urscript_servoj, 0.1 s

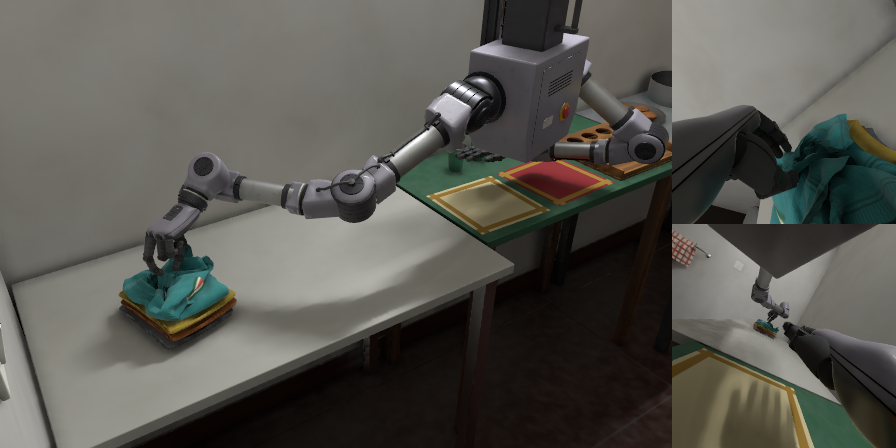R joints -61 14 141 -96 60 96, 108 -39 862, 9 60 -80, 36 72 59, 29, tips 55 104 74, 30 143 97, 5 154 102, -20 144 98, -44 122 85. L joints 15 66 62 12 -78 62, 338 880 933, -19 25 -95, -7 -97 -25, 26, tips 15 -26 124, 22 -67 125, 5 -67 125, -11 -40 66, -27 -37 59. Torso joints 349. Base. Camera -676 1438 1703, 58 -63 -52, -74 -67 -2
servoj([-1.0561, 0.2372, 2.4560, -1.6825, 1.0462, 1.6826]) # right
rq_move(177) # right
set_thumb([0.055, 0.104, 0.074]) # right
set_index([0.030, 0.143, 0.097]) # right
set_middle([0.005, 0.154, 0.102]) # right
set_ring([-0.020, 0.144, 0.098]) # right
set_little([-0.044, 0.122, 0.085]) # right
servoj([0.2607, 1.1598, 1.0868, 0.2050, -1.3644, 1.0873]) # left
rq_move(186) # left
set_thumb([0.015, -0.026, 0.124]) # left
set_index([0.022, -0.067, 0.125]) # left
set_middle([0.005, -0.067, 0.125]) # left
set_ring([-0.011, -0.040, 0.066]) # left
set_little([-0.027, -0.037, 0.059]) # left
set_torso([0.349])
set_base([0.000, 0.000, 0.0000])

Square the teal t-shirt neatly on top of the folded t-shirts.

rq_move(178) # right
set_index([0.030, 0.143, 0.098]) # right
set_middle([0.005, 0.153, 0.102]) # right
servoj([0.2564, 1.1538, 1.0792, 0.2058, -1.3516, 1.0901]) # left
rq_move(184) # left
set_index([0.022, -0.067, 0.126]) # left
set_base([0.000, 0.000, 0.0003])
